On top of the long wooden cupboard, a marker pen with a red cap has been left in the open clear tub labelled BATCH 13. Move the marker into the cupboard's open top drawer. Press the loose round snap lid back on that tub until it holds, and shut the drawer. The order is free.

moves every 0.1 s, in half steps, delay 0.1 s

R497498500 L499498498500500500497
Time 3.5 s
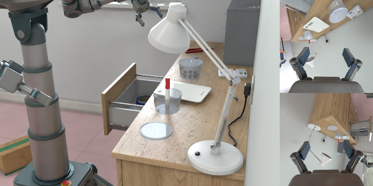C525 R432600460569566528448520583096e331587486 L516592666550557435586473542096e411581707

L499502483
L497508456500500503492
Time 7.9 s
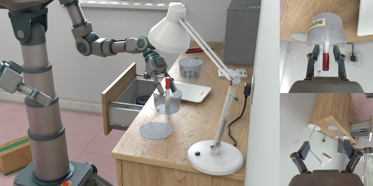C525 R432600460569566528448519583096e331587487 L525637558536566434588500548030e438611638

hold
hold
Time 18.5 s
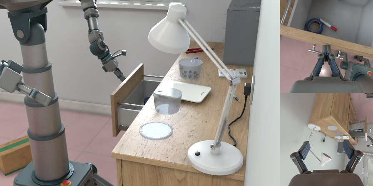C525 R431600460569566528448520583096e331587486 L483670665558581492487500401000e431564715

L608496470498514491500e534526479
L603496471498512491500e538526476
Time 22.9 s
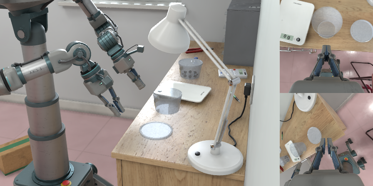C525 R481626493550586498430540441007e378591470 L499634560557580482470500405000e459601649

R534522519476476499500 L501500421
R534524516476476499500 L509504430
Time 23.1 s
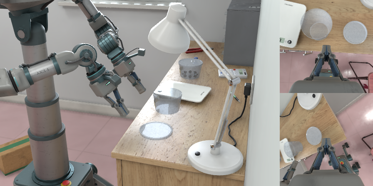C525 R485628495551586495436534431000e383592471 L499635551557581482470500405000e459602640

R534526516476476499500 L519510439
R534530513474476501500 L529514447
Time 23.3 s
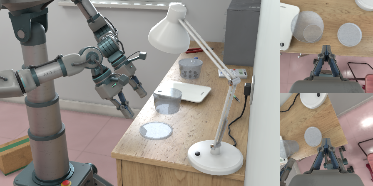C525 R489632496552585492443527422000e386593472 L501636543557581482470500405000e460602632

R535534507474476501500 L537520461e515486456
R535540504476474499500 L542524470498502501500
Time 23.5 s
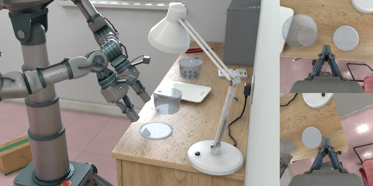C525 R493636497552584488450519415000e390594474 L505639538557581482470500405000e461600627

R535542502475474498500 L546528480
R533540499476478499500 L545526488
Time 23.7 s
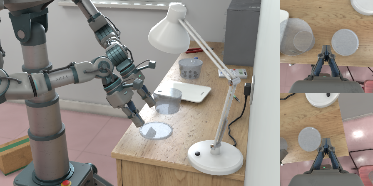C525 R498641497554583485460510409000e393594475 L510642535556581482469500405000e462599624

R526532499482482500500 L535520494
R518520500486486499500 L524512498
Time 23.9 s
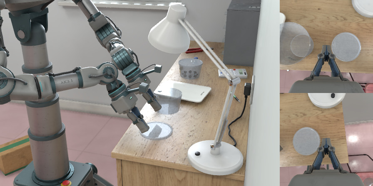C525 R501645497555582483466503406000e396595477 L514645534556581482469500405000e463598622

R507510502 L511504501
hold
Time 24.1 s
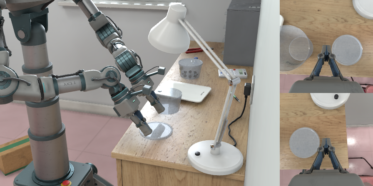C525 R502647497556581482469500405000e397595477 L516646534556581482469500405000e463597621

R497496503500500500500
hold
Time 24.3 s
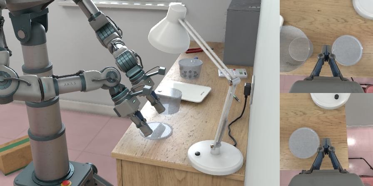C525 R502647497556581482469500405000e397595477 L516645534556581482469500405000e463597621

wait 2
R498494504
L498498504
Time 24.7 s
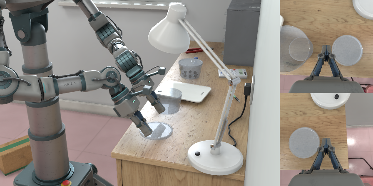C525 R502647497556581482469500405000e397595477 L516645534556581481469500405000e463597621

hold
R498496501
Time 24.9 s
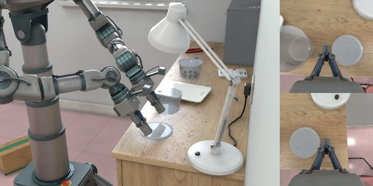C525 R502647497556581482469500405000e397595477 L516646534556581481469500405000e463598621

hold
hold
R501516507 L494516500
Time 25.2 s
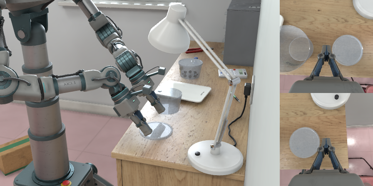C525 R502647497556581482469500405000e397595477 L516646534556581481469500405000e463598621

R502534512 L489534496
R502534512 L492534496
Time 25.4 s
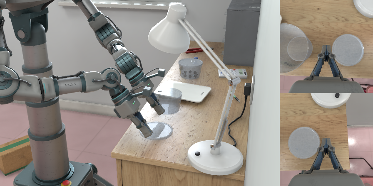C525 R502651498556581482469500405000e397596479 L515650533556581482469500405000e462598620

R499524508 L496522498
R499512508 L497510497
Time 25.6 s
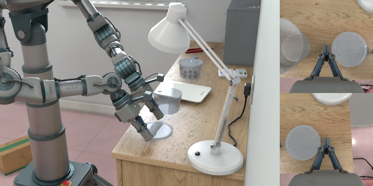C525 R502654498556581482469500405000e397597481 L515653533556581482469500405000e461599619

R502502512 L495502494
R503498513 L495498491
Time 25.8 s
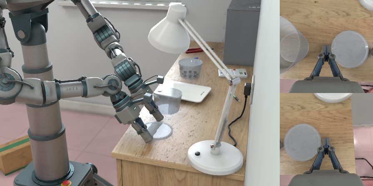C525 R503655500556581482469501405000e398598481 L514653532556581481469500405000e461599618

R503496513 L495498491
L496496493500500500500
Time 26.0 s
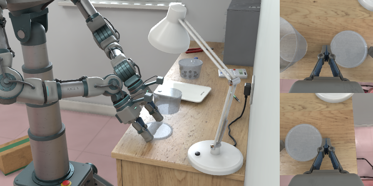C525 R503655500556581482469500405000e398598482 L514654531556581482469500405000e460598617

hold
hold
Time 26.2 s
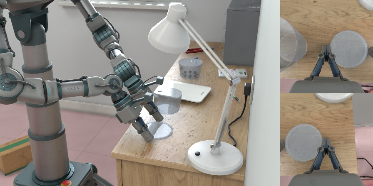C525 R503655500556581481469500405000e398598482 L514654531556581483470501405000e460598617

R501496510
R501494510 L496494495
R501480510 L496480495
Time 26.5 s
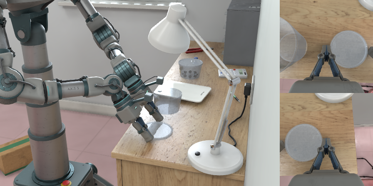C525 R503655500556581481469500405000e398598482 L514654531556581483470501405000e460598617

R502462512e505490488 L497462497e514492504
R502436514e510484484 L497436500e521488509
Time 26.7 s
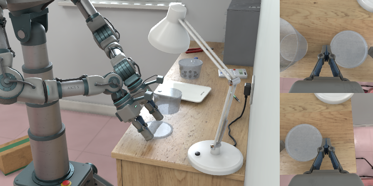C525 R503651500556581481469500405000e399597481 L514650531556581483470501405000e462598618

R503416519e513484484 L498416504e522488513
R508414528e518486490 L502412512e523488515
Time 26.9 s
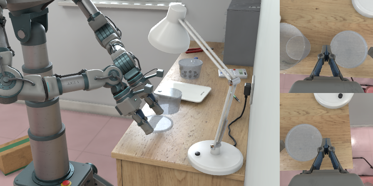C525 R503643501556581481468499405000e399595479 L515642532556581483470501405000e464597620

R509426539504498499500 L505422522500502500500e524488519
R515446555506498498500 L512440539502502499500
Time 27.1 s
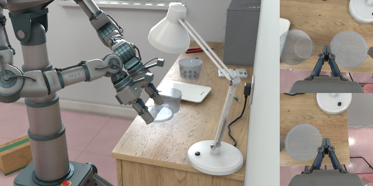C525 R504635504556581481468500405000e402594479 L515634535557581483470502405000e466595622

R522466573507498496500 L516458557504500499500
R528482589510498497500 L519474573506500498500
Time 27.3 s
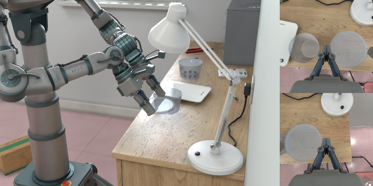C525 R506632510556581483468502405000e405595482 L518629541557581486470504405000e468595627

R527492597510498497500 L520482580506502498500
R527494600510498497500 L523486583506502498500e514490567
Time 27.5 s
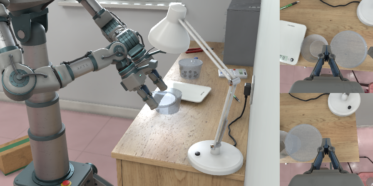C525 R509631519557581485468505405000e409597488 L520628550558580488470507405000e469595635

R527496597512498495500 L523488580506502498500e513488565
R526500590 L521494574504502499500e508490559
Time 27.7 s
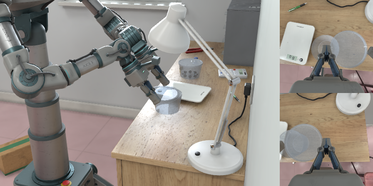C525 R512631529558581488468509406000e413598494 L524627560559580490470510405000e471594642

R523504583507498496500 L516500565503502500500
R517504564 L511504548
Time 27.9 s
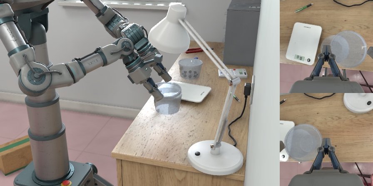C525 R515632537558581489468510406000e416599499 L526627568559580491470512405000e471593649

R509504545 L506506529500500500500
R503500526 L499504511
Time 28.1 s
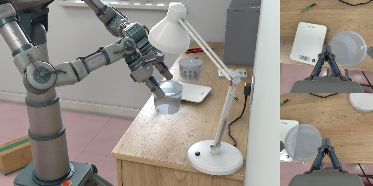C525 R516633541558581489468511406000e417600502 L527628572559580492470513405000e471592652

hold
hold
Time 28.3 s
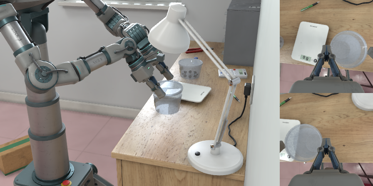C525 R516634542558580490468511406000e418600503 L527629573559580492470513405000e470593653

hold
R498504507 L494504490
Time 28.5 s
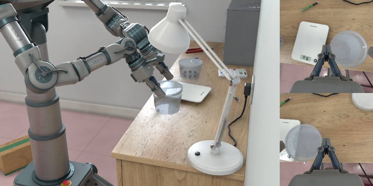C525 R516634542559580490468511406000e418600503 L527629573559580492471513405000e470593653

R497512505 L491514489
R497512505e500498497 L492514491
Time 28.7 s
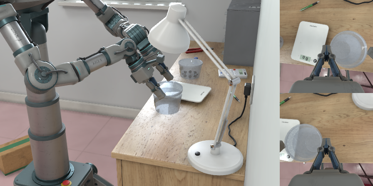C525 R516636542558581490468511406000e417600503 L527631572560580493471513405000e470593653

R499508508 L494510492
R502502512 L495506497496502501500
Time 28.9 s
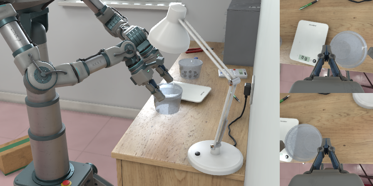C525 R516637542559580490468511406000e417600503 L527632572560580493471513405000e469593653

R502496514500498500500 L496504501
R503494516497498500500 L496502501494502502500
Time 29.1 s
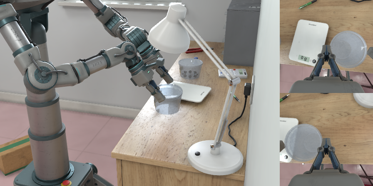C525 R516638542558581489468510406000e418600503 L528633573559580492470512405000e469593654

R503494516496498501500 L496502501491502502500
R501494517496498501500 L496504501491502502500
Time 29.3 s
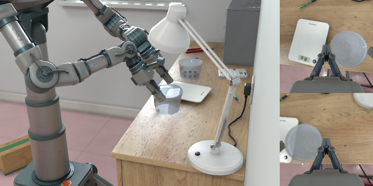C525 R517638543558581487468508405000e419600505 L528633574559580490470510405000e468594655

R500492516496498501500 L497504500490502503500
R500494513491498502500 L496508498488502505500
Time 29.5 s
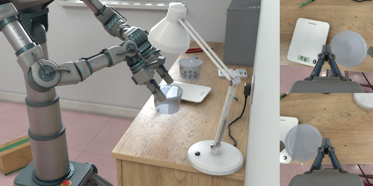C525 R517637544557581486468505405000e420599506 L528634575558581488470507405000e468594657

R500496513490498503500 L496510498485502504500
R501498510494498502500 L496510495
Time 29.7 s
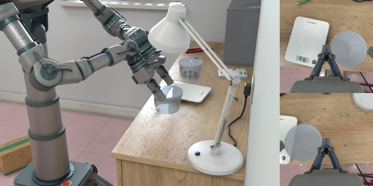C525 R517637545556581482468500405000e421599507 L528636576557581484470502405000e467594659

R499500508 L495506494493502501500
R498502507500498500500 L494502492496502501500
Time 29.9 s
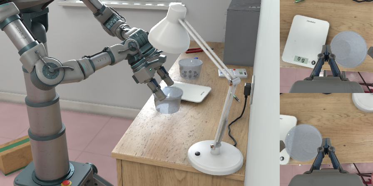C525 R517637545556581481468499405000e422599508 L528637576557581482470500405000e466594659

hold
hold
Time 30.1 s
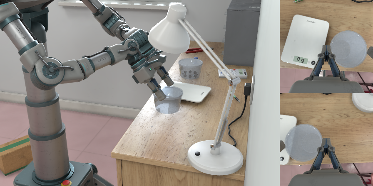C525 R517637545556581480468499405000e422599508 L528637576556581482470500405000e466594660

R496502495 L497500503
R490500485503498500500 L501496510500502500500
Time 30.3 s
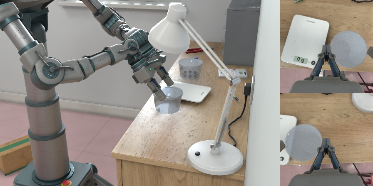C525 R517637545556581481469499405000e422599507 L528637576556581481470499405000e466594660

R476488471 L501474507
R462472461502500499516 L497450497e518486500
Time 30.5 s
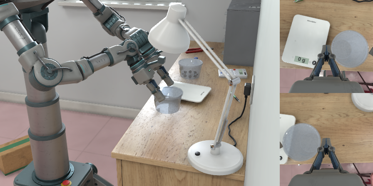C525 R515637542556581482469500405000e419599504 L529635577556581481469500405000e466593661

R454466455 L489460468e521494475
R453468453500500500538 L484482440
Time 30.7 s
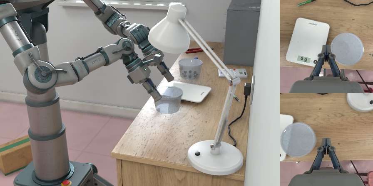C525 R510633537556581482469500405014e415600499 L528630575556581481469500405000e469592659

R456472454 L482494426
R460474455500500500529e472490458 L484498428
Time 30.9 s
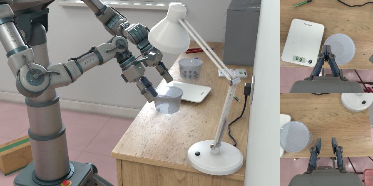C525 R505630532556581482469500405038e411600494 L526630567556581481469500405000e469594652

R461476460 L485508448
R462476461500500500538 L490516472
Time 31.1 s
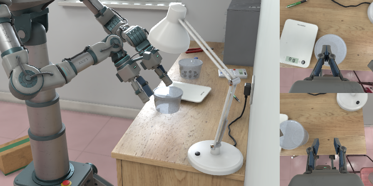C525 R501628527556581482469500405062e407599489 L525631560556581482469500405000e469595646

R462476464 L495520491500500500500
R465476464498500501524 L497520500
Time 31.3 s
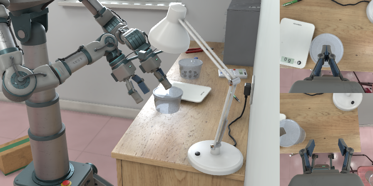C525 R497626523556581482470501405085e404598485 L524634559556581482469500405000e468595645

R471480472 L497520503
R479484478 L497526503
